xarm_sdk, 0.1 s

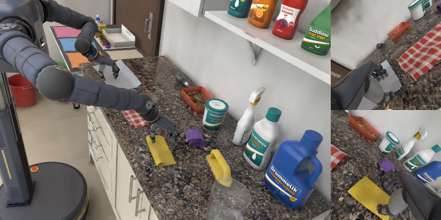R 603 -357 796, 1 -2 -100, 97 23 0, 58, tips 15 10 124, 21 83 125, 4 83 125, -12 83 121, -28 85 109. L 404 136 807, 14 3 -99, -97 -21 -14, 44, tips 16 -17 124, 21 -76 126, 4 -76 125, -12 -77 121, -27 -79 109. Base. Camera 373 -1168 1509, 22 80 -56, 98 -19 12
right.set_servo_cartesian([603.2, -356.6, 795.7, 179.7, 1.2, 103.3])
right.set_gripper_position(510)
right.move_thumb(14.9, 10.5, 124.1)
right.move_index(20.8, 82.8, 125.2)
right.move_middle(4.0, 83.3, 125.2)
right.move_ring(-12.4, 83.4, 121.5)
right.move_little(-27.8, 85.3, 109.5)
left.set_servo_cartesian([404.1, 135.5, 807.1, -171.9, 0.1, -77.6])
left.set_gripper_position(390)
left.move_thumb(15.5, -17.2, 124.5)
left.move_index(21.1, -76.4, 125.8)
left.move_middle(4.1, -76.1, 125.3)
left.move_ring(-12.2, -76.8, 121.4)
left.move_little(-27.2, -78.7, 108.8)
base.move(0.0, 0.0, 0.0)

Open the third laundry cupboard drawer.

right.set_servo_cartesian([600.2, -356.3, 794.0, 180.3, 1.1, 102.6])
right.set_gripper_position(509)
right.move_thumb(14.9, 9.7, 124.1)
right.move_index(20.9, 82.7, 125.2)
right.move_middle(4.1, 84.0, 124.9)
right.move_ring(-12.3, 83.3, 121.3)
right.move_little(-27.8, 85.4, 109.4)
left.set_servo_cartesian([404.4, 135.8, 806.9, -172.0, 0.0, -77.6])
left.move_thumb(15.4, -17.3, 124.5)
left.move_little(-27.1, -78.8, 108.8)
